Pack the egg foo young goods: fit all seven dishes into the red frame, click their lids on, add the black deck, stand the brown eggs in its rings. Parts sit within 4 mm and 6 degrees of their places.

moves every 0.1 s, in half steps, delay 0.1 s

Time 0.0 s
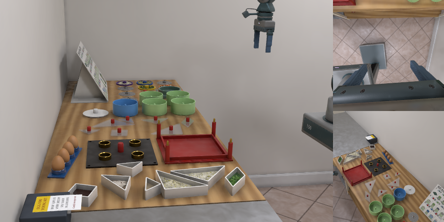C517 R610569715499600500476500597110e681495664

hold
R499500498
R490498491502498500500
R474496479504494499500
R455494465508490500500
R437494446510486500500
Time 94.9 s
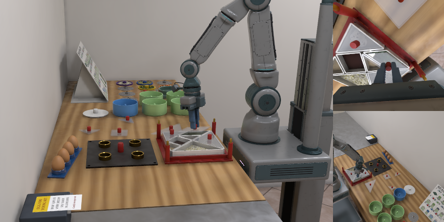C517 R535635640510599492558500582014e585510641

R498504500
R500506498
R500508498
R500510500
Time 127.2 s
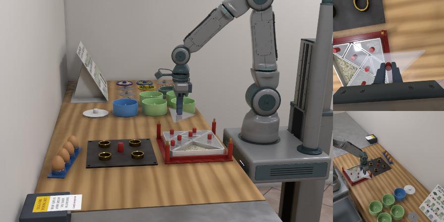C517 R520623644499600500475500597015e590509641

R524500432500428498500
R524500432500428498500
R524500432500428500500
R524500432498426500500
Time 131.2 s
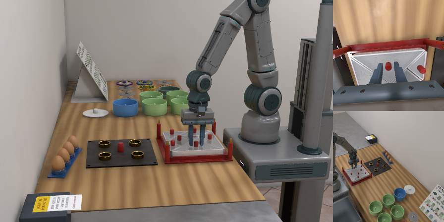C517 R534639603499600500401499483028e581511632

R498476500500498500510
R491468502
R477468503500500500500
R446480504
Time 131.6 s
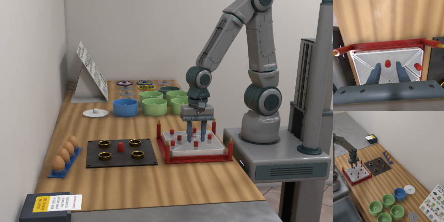C517 R533633603499600500402499482038e585510634

R412494506
R387502508
R374500509
R370500510
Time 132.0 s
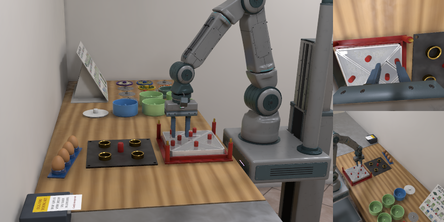C517 R513632605500600500402500482038e570514630

R370500510
R370500510
R372502511
R383512509500502502500
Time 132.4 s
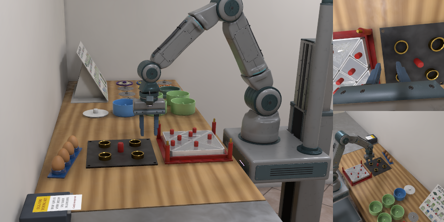C517 R484631607500600500402500482038e550523629

R402522508
R435528505
R467528502
R488516499
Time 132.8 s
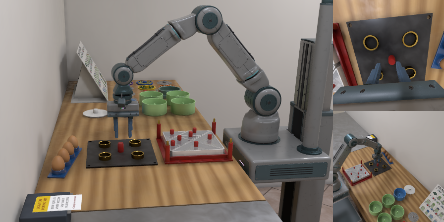C517 R466636609500600500401500483038e538532628

hold
R500500500
hold
R500502500
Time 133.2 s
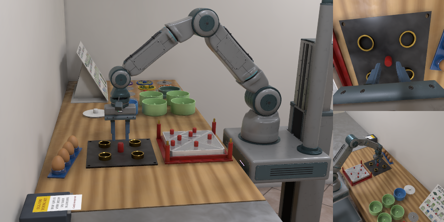C517 R465638609499600500401499483038e538532628

R500510500
R500522500
R500532500
R502536500
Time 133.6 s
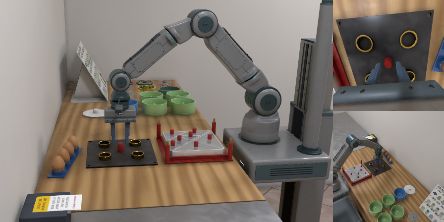C517 R465642609499600500401499483038e536534628

R502530500
R500520500
R500510500
R500504500500500500462
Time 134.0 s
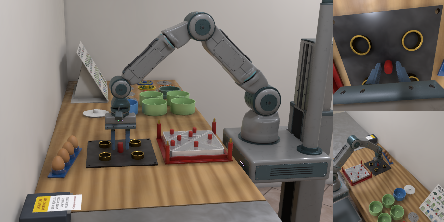C517 R465647609499600500401499483038e534536627

hold
hold
hold
R500498500
R500492500
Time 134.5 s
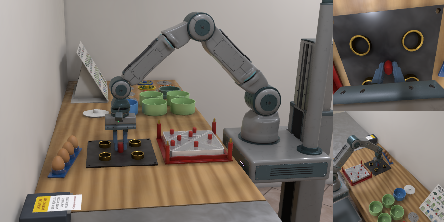C517 R465647609499600500401499483021e534536627

R500480500
R500454500
R500432500
R500416500
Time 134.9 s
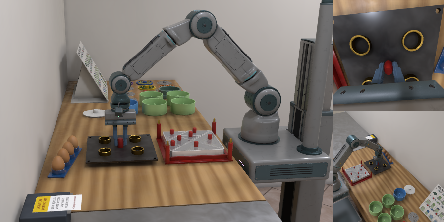C517 R465638609499600500401499483021e537533628

R502416500
R512430503
R528450504
R555472509e551464502
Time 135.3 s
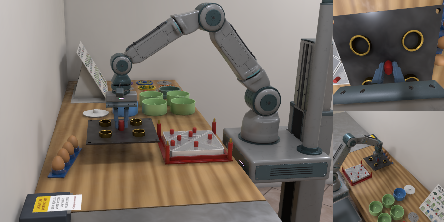C517 R468624609499600500401499483021e545526630

R583488513
R603496516
R612498520
R616498521
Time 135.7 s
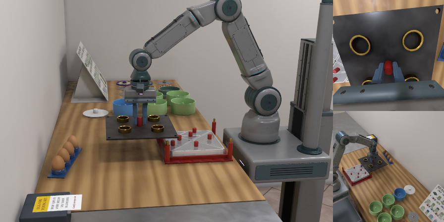C517 R489622613499600500401498483021e562517632

R617496519
R617496519
R617498519
R610498520
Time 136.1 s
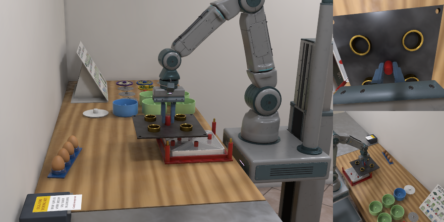C517 R514622617498600500401498483021e582510636

R599498517
R573498513
R546500507
R520504503
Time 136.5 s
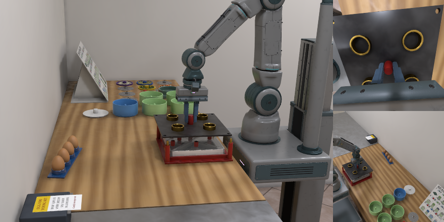C517 R531622620499600500401499483021e597509639

R506508501
R500506500
hold
hold
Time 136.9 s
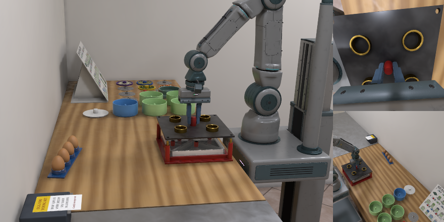C517 R532624620499600500401499483021e597509639

R500500500
R500502500
R500504500
R500504500
R500506500
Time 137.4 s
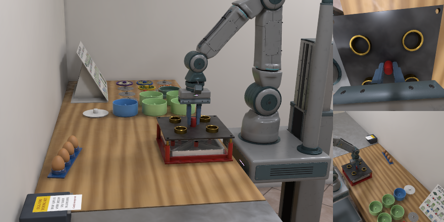C517 R532625620499600500401499483021e596509639

R500508500
R500508500
R500508500
R500508500
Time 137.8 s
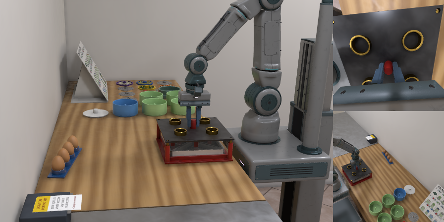C517 R532627620499600500401499483021e594509639

R500508500
R500508500
R500508500
R500508500
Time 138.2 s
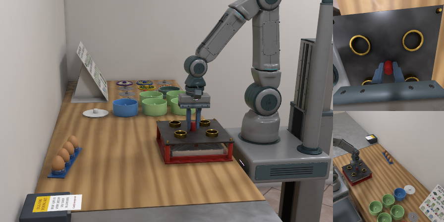C517 R532629620499600500401499483021e592509638

hold
hold
R500498500
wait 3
R500500500500500500517
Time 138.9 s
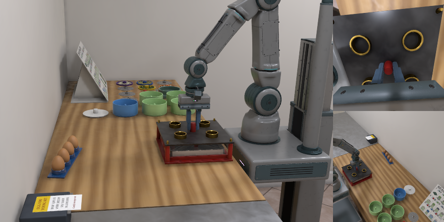C517 R532630620499600500401499483021e592509638

hold
hold
R500492500
R500482502500500500514
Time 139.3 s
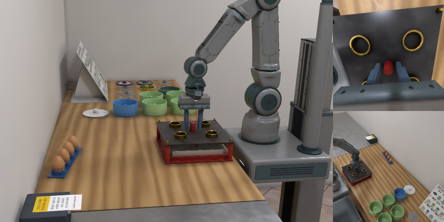C517 R531629620499600500401499483038e592509638

R500466502
R496452499
R478460497502498500500
R454482495504496501500
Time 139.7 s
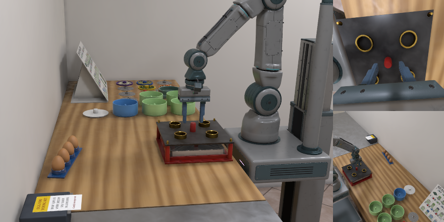C517 R530621620498600500402499483052e597509639

R424496492504492499500
R398498490506490501500
R383500489508490502500
R377500489510490502500
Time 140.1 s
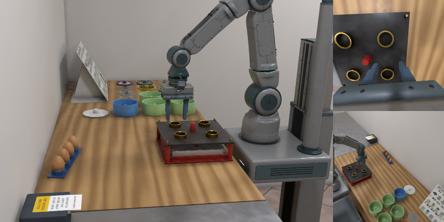C517 R509620618498600505403500476052e579511636

R375500489509490504500
R378500488507490504500
R378500488507490504500
R375500489507488504500
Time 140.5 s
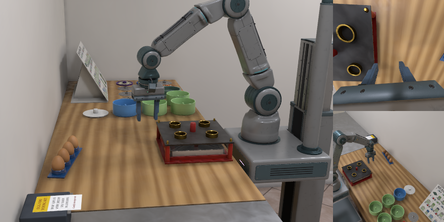C517 R482620615496599511405500469052e558518631

R376500487507488504500
R376500487507490506500
R374500487509490506500
R374504487509488504500
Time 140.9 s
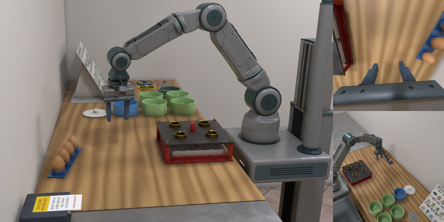C517 R455620612493598516408500461052e539532626

R376518487507488504500
R378536488507490506500
R390548488507490506500
R408554489505492505500
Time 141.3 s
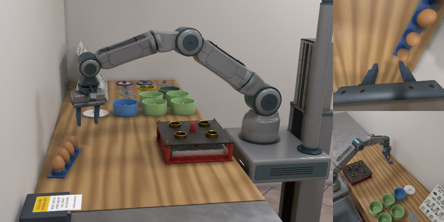C517 R429626610489597521411500454052e519556621

R438542494503494505500
R468526497
R490510498
R498504500
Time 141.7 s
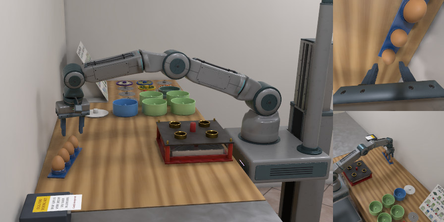C517 R421633609487597522412499452052e513569619

hold
hold
R498512500
R498526500502500500500
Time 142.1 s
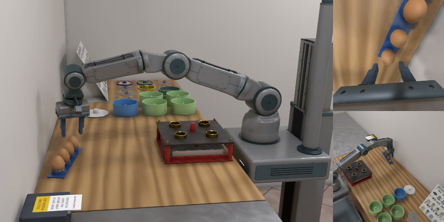C517 R421634609487597522412499452052e513569619

R500538500
R500544498
R500536500
R500524500
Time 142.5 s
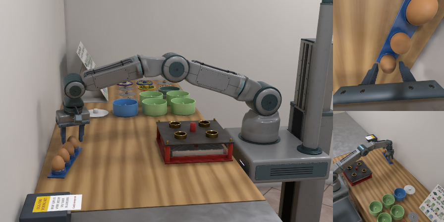C517 R421643609487596523412499452052e512572619

R500510502
R500504502500500500497
hold
R500498500500500500497
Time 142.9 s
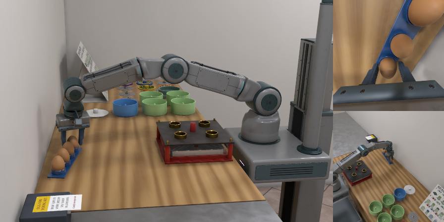C517 R420644609487596523412499452049e512573619

R500498500500500500497
R500500500500500500497
R502500500500500500497
R502500500500500500497
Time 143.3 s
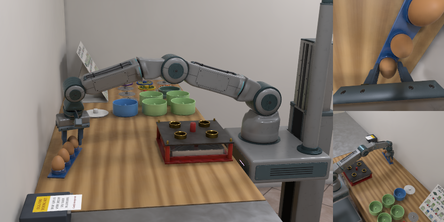C517 R421644609487596523412499452043e512572619

R500500500500500500497
R500500500500500500497
hold
hold
R500492500
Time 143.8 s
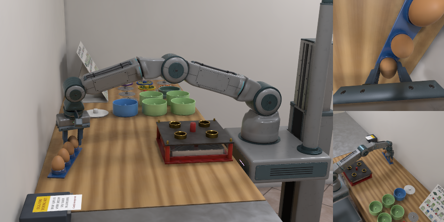C517 R421644609487596523412499452041e512572619

R500482500
R504458499
R513438499500504500500
R541424499500510500500
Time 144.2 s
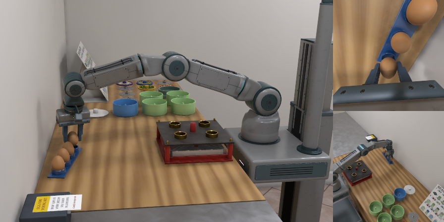C517 R422636609487596523412499453041e514568619

R571422502500518500500
R600430501500524500500
R619448499498530500500
R630470500498532500500
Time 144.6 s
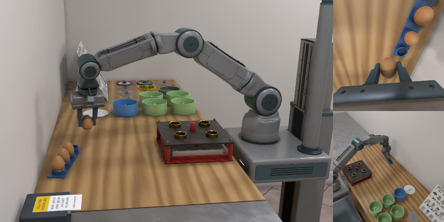C517 R442622609490597524405498469041e529543620

R631486502500534498500e587416496
R631498500500534498500
R630500498500532498500
R631500500500532498500
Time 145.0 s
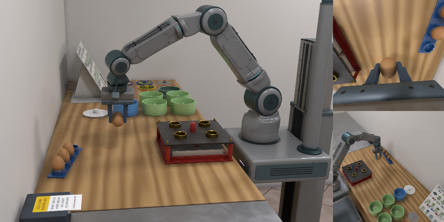C517 R470620609496597525400498492041e548526620

R631500500500534498500
R630500498500534498500
R630500498500532498500
R630500500500532498500
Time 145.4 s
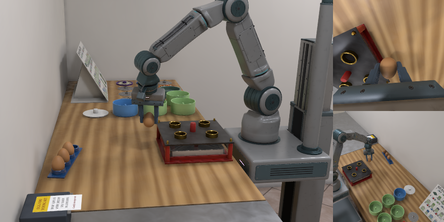C517 R498620609503597525401498517041e565517623

R630500500499534498500
R630500498499534498500
R630500498500532498500
R628500497500532498500
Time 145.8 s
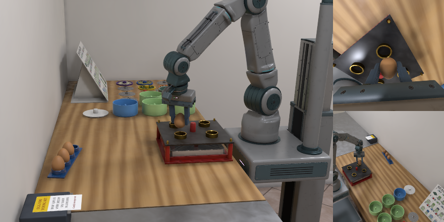C517 R527620609509597523409499540041e582511630

R620500497500530498500
R593500499500524498500
R564502499500516498500
R533508498500510498500
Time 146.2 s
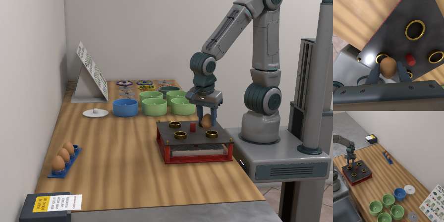C517 R546620609513597521417499555041e593509636

R513514499
hold
hold
R500500500
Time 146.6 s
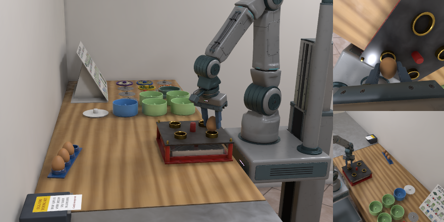C517 R549622608514597521418499558041e594509637

hold
hold
R500502500
R500504498
R500506498
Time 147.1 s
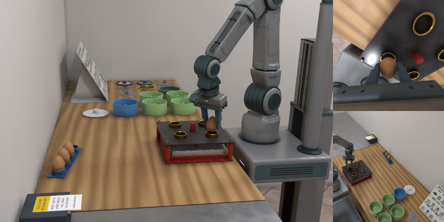C517 R549623608514597521418499558041e594509636

R502508500
R501510502
R500510500
R498508500
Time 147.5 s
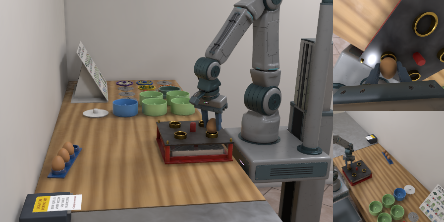C517 R549625608514597521418500558041e592509635

R500508500
R500508500
R500508500
hold
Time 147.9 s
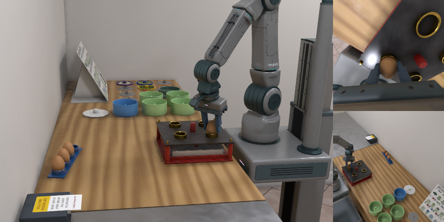C517 R549627608514597521418500558041e591509634

hold
R500502500498500500511
hold
hold
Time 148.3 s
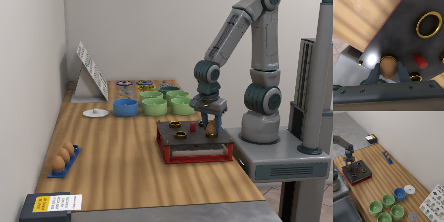C517 R549627608515597521418500558052e591509634

hold
hold
R500490500
R500476500
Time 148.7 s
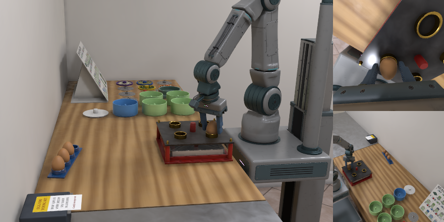C517 R549626608515597521418500558052e592509635

R500454500
R498440500
R490450498500502502500
R479470495500506502500
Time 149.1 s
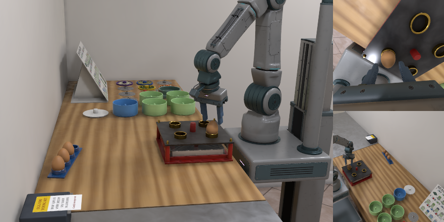C517 R548616608514597520418500558052e598509639

R450488486497512503500
R421498479493516504500
R397502474490522506500
R386500471489526510500
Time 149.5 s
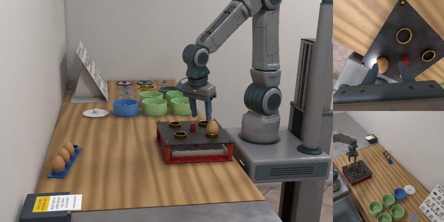C517 R532614604513598514426500567052e589509634

R380500468491526512500
R378500469491526512500
R378502469491526512500
R378502469491526512500
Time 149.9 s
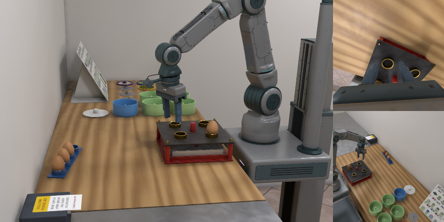C517 R506614597507600505441500581052e572514626

R378500469490528514500e433530464
R376500469492528515500
R376506469492526515500
R375514471492526515500
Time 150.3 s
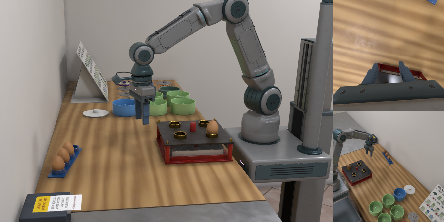C517 R479614591498600499459500591052e557521619

R377524471494526515500
R377534471496526516500
R375542471496526516500
R375546471496528516500
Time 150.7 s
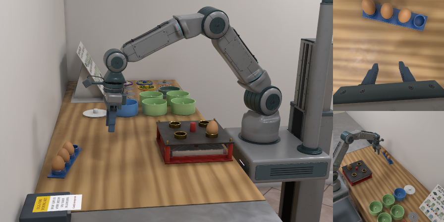C517 R452621585488599497477500597052e539536611

R375546471496528516500
R379544471498526516500
R395538475498522516500
R414530480499518514500
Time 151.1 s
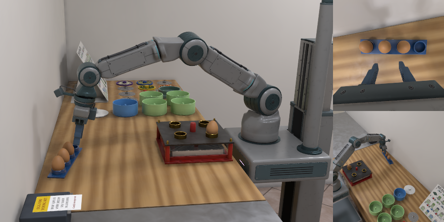C517 R427630579477597499496500600052e523558605

R447518488498512508500
R475510494499506504500
hold
R499500498
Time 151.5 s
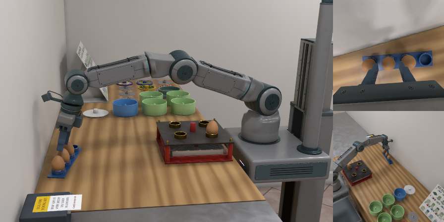C517 R420633577474597500502500600052e518568604

hold
hold
R500512500
R500526500
